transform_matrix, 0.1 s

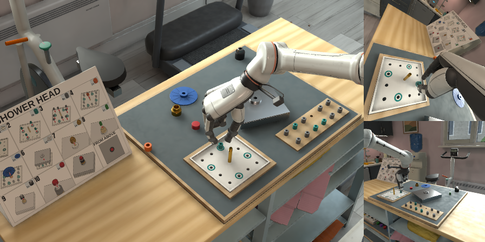R 590 146 924, 0 -1 -100, 50 86 -1, 8, tips 22 46 177, 22 88 179, 9 63 91, -14 59 81, -31 58 74. Base. Camera -118 938 2008, 54 -48 -69, -67 -75 0
matrix: -0.865 0.502 -0.002 0.590 0.502 0.865 -0.009 0.146 -0.003 -0.009 -1.000 0.924; gripper: 0.008; thumb: 0.022 0.046 0.177; index: 0.022 0.088 0.179; middle: 0.009 0.063 0.091; ring: -0.014 0.059 0.081; little: -0.031 0.058 0.074
base: 0.000 0.000 0.000

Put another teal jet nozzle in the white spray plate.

matrix: -0.856 0.517 -0.003 0.584 0.517 0.856 -0.010 0.130 -0.003 -0.010 -1.000 0.934; gripper: 0.007; thumb: 0.022 0.047 0.177; index: 0.021 0.087 0.178; middle: 0.008 0.062 0.101; ring: -0.014 0.057 0.088; little: -0.030 0.056 0.082
